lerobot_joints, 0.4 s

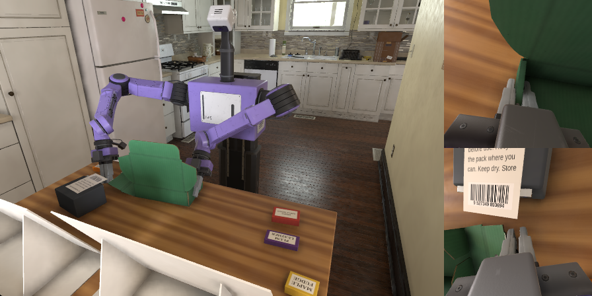R joints 118 64 48 103 -64 -53 42, 560 -283 31, 34 28 -90, 12 -96 -26, 9. L joints 111 20 55 121 -107 -91 147, 505 65 31, 73 11 -67, 14 -99 -2, 13. Torso joints 728. Base. Camera 1225 523 582, -83 -39 -41, -42 91 -1
{"right_j1.pos": 118.4, "right_j2.pos": 63.5, "right_j3.pos": 48.1, "right_j4.pos": 103.4, "right_j5.pos": -63.7, "right_j6.pos": -53.3, "right_j7.pos": 41.9, "right_grip.pos": 10, "left_j1.pos": 111.4, "left_j2.pos": 20.4, "left_j3.pos": 55.0, "left_j4.pos": 120.6, "left_j5.pos": -106.6, "left_j6.pos": -90.5, "left_j7.pos": 147.5, "left_grip.pos": 14, "t1.pos": 727.8, "forward.pos": 0.0, "left.pos": 0.0, "turn_left.pos": 0.0}

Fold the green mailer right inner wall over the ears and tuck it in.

{"right_j1.pos": 117.7, "right_j2.pos": 62.9, "right_j3.pos": 48.2, "right_j4.pos": 102.8, "right_j5.pos": -63.5, "right_j6.pos": -52.5, "right_j7.pos": 41.2, "right_grip.pos": 10, "left_j1.pos": 110.4, "left_j2.pos": 19.4, "left_j3.pos": 54.4, "left_j4.pos": 119.1, "left_j5.pos": -106.9, "left_j6.pos": -90.7, "left_j7.pos": 148.2, "left_grip.pos": 10, "t1.pos": 727.1, "forward.pos": 0.0, "left.pos": 0.0, "turn_left.pos": 0.0}
